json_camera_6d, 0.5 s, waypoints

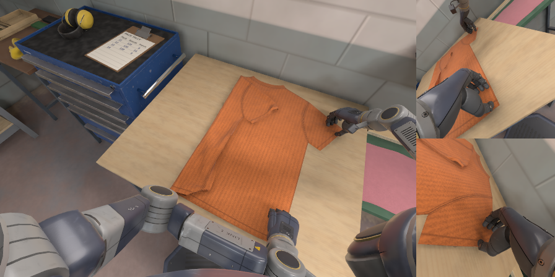R 513 -40 778, 8 50 86, -26 -83 50, 35, tips 15 23 123, 21 73 125, 4 74 125, -12 73 121, -28 75 109. L 212 283 570, 2 52 85, -53 73 -43, 34, tips 15 -23 124, 21 -71 125, 4 -73 125, -13 -71 122, -28 -73 109. Base. Head 0 57. Camera 776, 0 -54 -84
{"right": {"position": [0.513, -0.040, 0.778], "rotation": [-0.964, 0.259, -0.064, -0.256, -0.828, 0.498], "gripper": 0.035, "thumb": [0.015, 0.023, 0.123], "index": [0.021, 0.073, 0.125], "middle": [0.004, 0.074, 0.125], "ring": [-0.012, 0.073, 0.121], "little": [-0.028, 0.075, 0.109]}, "left": {"position": [0.212, 0.283, 0.570], "rotation": [0.847, 0.447, -0.289, -0.532, 0.728, -0.432], "gripper": 0.034, "thumb": [0.015, -0.023, 0.124], "index": [0.021, -0.071, 0.125], "middle": [0.004, -0.073, 0.125], "ring": [-0.013, -0.071, 0.122], "little": [-0.028, -0.073, 0.109]}, "base": [0.000, 0.000, 0.000], "head": [-0.001, 0.999]}

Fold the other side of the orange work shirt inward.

{"right": {"position": [0.511, -0.045, 0.785], "rotation": [-0.964, 0.256, -0.064, -0.255, -0.843, 0.474], "gripper": 0.000, "thumb": [0.018, 0.057, 0.113], "index": [0.020, 0.050, 0.120], "middle": [0.004, 0.058, 0.122], "ring": [-0.012, 0.062, 0.121], "little": [-0.028, 0.064, 0.109]}, "left": {"position": [0.216, 0.280, 0.578], "rotation": [0.843, 0.452, -0.293, -0.537, 0.737, -0.410], "gripper": 0.000, "thumb": [0.018, -0.059, 0.113], "index": [0.020, -0.049, 0.120], "middle": [0.004, -0.058, 0.122], "ring": [-0.013, -0.062, 0.122], "little": [-0.028, -0.064, 0.109]}, "base": [0.000, 0.000, 0.001], "head": [-0.002, 0.996]}
